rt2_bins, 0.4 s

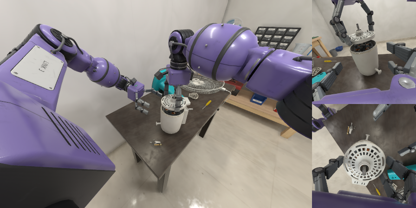R 536 283 196, 0 -1 -100, 64 77 -1, 114. L 509 381 150, 25 -95 -21, -97 -25 -1, 128. Camera 194 61 500, 55 55 -63, 71 -70 0

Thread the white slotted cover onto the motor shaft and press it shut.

0 128 128 110 128 128 128 33 128 128 128 128 128 128 0
